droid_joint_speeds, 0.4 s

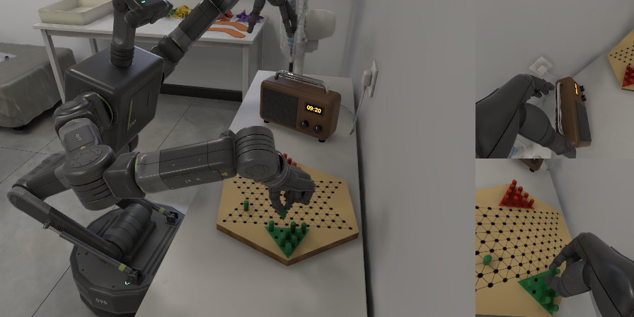R joints 118 48 -86 62 116 -77 -42, 657 -305 89, 0 1 -100, 55 84 1, 1, tips 15 35 124, 16 57 125, 7 46 63, -10 43 56, -22 42 51. L joints 154 33 -85 87 98 -100 55, 512 137 330, 0 0 -100, -100 0 0, 96, tips 15 12 123, 21 -106 124, 4 -106 125, -13 -107 122, -28 -104 102. Torso joints 105. Base. Camera 734 -895 625, -24 78 -57, 96 29 0

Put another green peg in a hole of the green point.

[-0.13, 0.05, 0.02, 0.06, -0.02, 0.09, -0.05, 1.00, 0.000, 0.000, 0.000, 0.000, 0.000, 0.000, 0.000, 0.000, 0.000, 0.000, 0.000, 0.000, 0.000, 0.000, 0.000, 0.00, 0.00, 0.00, 0.00, 0.00, 0.00, 0.00, 0.00, 0.000, 0.000, 0.000, 0.000, 0.000, 0.000, 0.000, 0.000, 0.000, 0.000, 0.000, 0.000, 0.000, 0.000, 0.000, 0.000, 0.000, 0.000, 0.000]
